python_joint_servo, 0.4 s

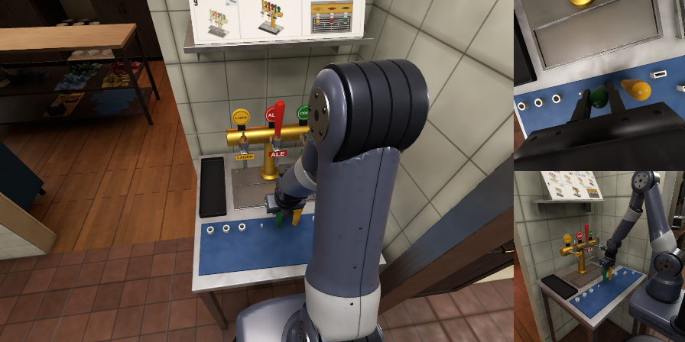R joints -2 30 119 -1 12 1, 434 10 98, 31 0 -95, 2 -100 0, 31. Torso joints 511. Base. Head -8 47. Camera 19 143 756, 67 -9 -74, -13 -99 0
arm.servo_j([-0.027, 0.531, 2.078, -0.018, 0.214, 0.019])
arm.gripper.move(0.031)
torso.move(0.511)
base.move(0.000, 0.000, 0.000)
head.move(-0.132, 0.827)

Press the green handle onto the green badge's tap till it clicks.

arm.servo_j([-0.027, 0.505, 2.074, -0.015, 0.244, 0.016])
arm.gripper.move(0.021)
